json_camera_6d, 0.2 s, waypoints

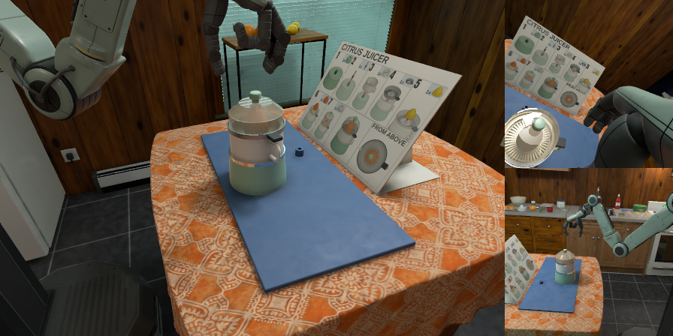R -14 -185 535, 5 84 55, 99 -11 8, 69, tips 19 11 149, 31 100 150, 8 100 150, -13 49 79. Camera 460, -4 -84 -54
{"arm": {"position": [-0.014, -0.185, 0.535], "rotation": [-0.132, -0.538, 0.832, 0.990, -0.112, 0.085], "gripper": 0.069, "thumb": [0.019, 0.011, 0.149], "index": [0.031, 0.100, 0.150], "middle": [0.008, 0.100, 0.150], "ring": [-0.013, 0.049, 0.079]}}

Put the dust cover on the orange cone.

{"arm": {"position": [-0.018, -0.180, 0.512], "rotation": [-0.132, -0.537, 0.833, 0.990, -0.108, 0.087], "gripper": 0.088, "thumb": [0.019, 0.000, 0.149], "index": [0.031, 0.111, 0.150], "middle": [0.008, 0.111, 0.150], "ring": [-0.014, 0.049, 0.079]}}
